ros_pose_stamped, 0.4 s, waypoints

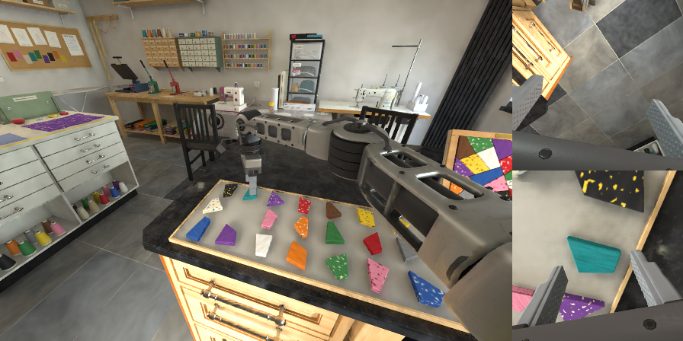R 608 -223 51, 0 0 -100, 98 -21 0, 68. L 218 263 432, 0 0 -100, 0 100 0, 110. Base. Head -23 31. Camera 123 -35 412, 79 -34 -51, -39 -92 0
right_pose: {position: {x: 0.6077, y: -0.2226, z: 0.0507}, orientation: {x: 0.778, y: 0.628, z: -0.001, w: 0.000}}
right_gripper: {position: 0.0677}
left_pose: {position: {x: 0.2179, y: 0.2634, z: 0.4325}, orientation: {x: -0.001, y: 1.000, z: 0.000, w: 0.001}}
left_gripper: {position: 0.1100}
base: {forward: 0.0000, left: 0.0000, turn_left: 0.000}
head: {pan: -0.403, tilt: 0.535}

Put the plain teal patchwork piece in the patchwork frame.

right_pose: {position: {x: 0.6083, y: -0.2233, z: 0.0277}, orientation: {x: 0.780, y: 0.625, z: 0.000, w: 0.002}}
left_pose: {position: {x: 0.2178, y: 0.2633, z: 0.4325}, orientation: {x: -0.001, y: 1.000, z: 0.000, w: 0.000}}
